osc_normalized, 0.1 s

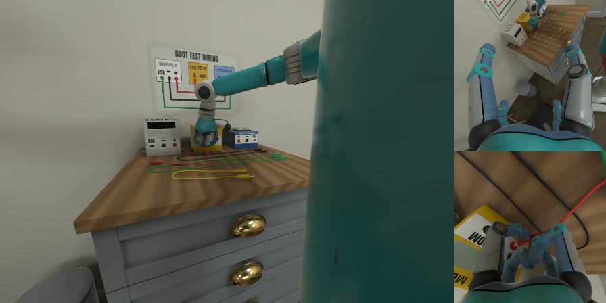R 524 -546 36, 25 -19 -95, 61 79 0, 5, tips 0 -10 111, 8 0 74, 0 8 111, -4 0 74. L 385 127 428, 26 -79 -55, -87 -45 23, 126, tips 0 73 123, 73 0 123, 0 -73 123, -73 0 123. Base. Head -58 13. Camera 127 -79 157, 52 -83 -23, -85 -53 0

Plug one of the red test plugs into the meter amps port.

[0.012, -0.003, -0.004, 0.000, 0.000, 0.000, 1.00, 0.000, 0.000, 0.000, 0.000, 0.000, 0.000, 0.000, 0.000, 0.000, 0.000, 0.000, 0.000, 0.000, 0.000, 0.000, 0.000, 0.000, 0.000, -1.00, 0.000, 0.000, 0.000, 0.000, 0.000, 0.000, 0.000, 0.000, 0.000, 0.000, 0.000, 0.000, 0.000, 0.000, 0.000, 0.000, 0.000]
